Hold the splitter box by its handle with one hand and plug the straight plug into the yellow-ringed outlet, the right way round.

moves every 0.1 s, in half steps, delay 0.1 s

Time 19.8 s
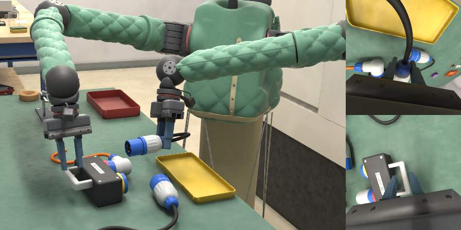C518 R439634550514597478413501450030e401558684 L496631579493592460547468418032e624552606

R507528494499500502500
R509538491
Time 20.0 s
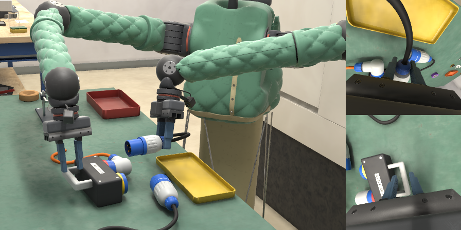C518 R439636549514597478413501450030e402559683 L496631579493592460547468418032e624552606

R509538491
R508530493e523524469
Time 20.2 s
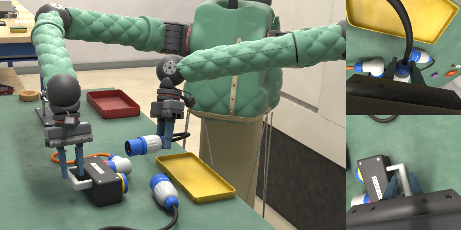C518 R440641548513597478413500450030e402561682 L496631579493592460547468418032e624552606

R506520496e519524473
R505508498e515526476
